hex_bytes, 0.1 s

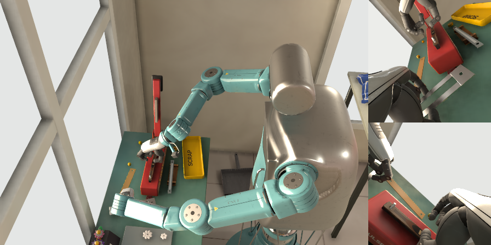R -135 1239 1027, -6 100 1, -99 -6 12, 11, tips 17 27 106, 18 64 107, 6 43 74. L -199 1306 849, 7 100 4, 23 2 -97, 18, tips 16 -24 106, 17 -69 108, 6 -45 63. Base. Camera 2119, 0 70 71, 100 0 0

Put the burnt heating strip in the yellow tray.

7F97F780D800800800E3D8008008007F881F809800800800800800800800800800F7B800800800800800800800800800800800800
